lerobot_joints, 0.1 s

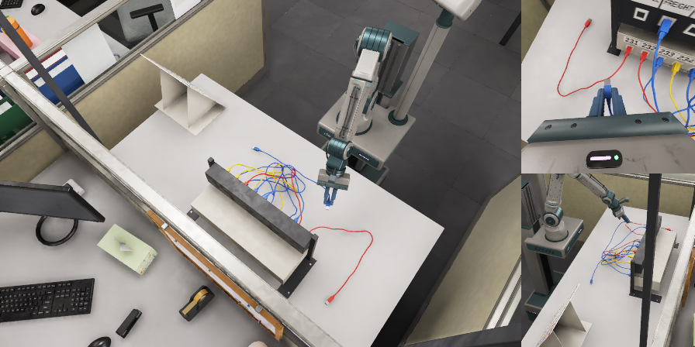R joints -9 10 7 126 19 13 -27, 522 155 182, 47 24 -85, 44 -90 -1, 13. Torso joints 498. Base. Camera 1088 348 1431, -35 -33 -88, -63 77 -4
{"j1.pos": -9.3, "j2.pos": 9.7, "j3.pos": 7.2, "j4.pos": 126.3, "j5.pos": 19.3, "j6.pos": 13.5, "j7.pos": -27.4, "grip.pos": 12, "t1.pos": 498.1, "forward.pos": 0.0, "left.pos": 0.0, "turn_left.pos": 0.0}

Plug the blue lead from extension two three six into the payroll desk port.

{"j1.pos": -25.9, "j2.pos": 10.8, "j3.pos": -8.4, "j4.pos": 122.7, "j5.pos": 3.4, "j6.pos": 14.9, "j7.pos": -0.9, "grip.pos": 0, "t1.pos": 498.1, "forward.pos": 0.0, "left.pos": 0.0, "turn_left.pos": 0.0}
